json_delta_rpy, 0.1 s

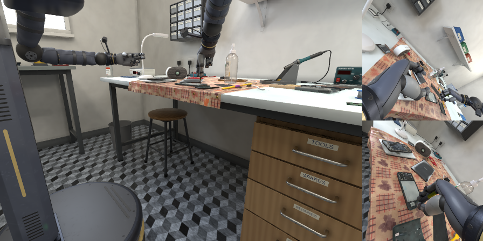R 571 -136 816, 8 12 -99, 63 76 14, 2, tips 17 37 124, 25 54 125, 6 55 125, -10 43 56, -22 42 51. L 470 231 905, 29 -96 0, -96 -29 0, 35, tips 15 -22 124, 24 -72 125, 6 -72 125, -10 -40 66, -22 -39 59. Base. Camera -69 -724 856, 63 72 -29, 75 -66 0

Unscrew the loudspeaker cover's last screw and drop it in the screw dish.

{"right": {"position": {"x": 0.4, "y": -0.1, "z": 0.0}, "rotation": {"roll": 0.0, "pitch": 0.1, "yaw": 4.6}, "grip": 0.00}}
